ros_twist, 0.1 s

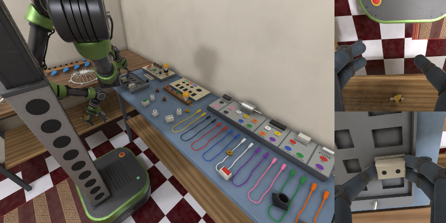R 387 314 843, -2 0 -100, -100 1 2, 35, tips 0 -25 145, 12 27 147, -12 27 146. L 93 231 625, 0 0 -100, -99 12 0, 69, tips 0 44 145, 12 -42 147, -12 -42 147. Base. Camera -30 -709 1413, 48 58 -65, 77 -64 0

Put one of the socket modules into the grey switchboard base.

right_twist: {linear: {x: 0.002, y: 0.005, z: -0.008}, angular: {x: 0.00, y: 0.00, z: 0.00}}
right_gripper: {position: 0.020}
right_thumb: {thumb_x: 0.000, thumb_y: 0.000, thumb_z: 0.000}
right_index: {index_x: 0.000, index_y: 0.000, index_z: 0.000}
right_middle: {middle_x: 0.000, middle_y: 0.000, middle_z: 0.000}
left_twist: {linear: {x: 0.000, y: 0.000, z: 0.000}, angular: {x: 0.00, y: 0.00, z: 0.00}}
left_gripper: {position: 0.070}
left_thumb: {thumb_x: 0.000, thumb_y: 0.000, thumb_z: 0.000}
left_index: {index_x: 0.000, index_y: 0.000, index_z: 0.000}
left_middle: {middle_x: 0.000, middle_y: 0.000, middle_z: 0.000}
cmd_vel: {linear: {x: 0.000, y: 0.000}, angular: {z: 0.00}}
